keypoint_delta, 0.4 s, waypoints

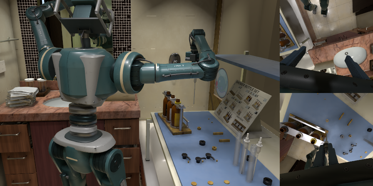R 304 258 1255, 1 100 0, 76 -1 -65, 10. L -308 48 1437, 0 100 0, -90 0 43, 110. Base. Camera 1462, 0 28 96, 100 0 0

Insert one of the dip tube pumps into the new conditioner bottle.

R418469528503499499497500505 L500500500500500499500500499
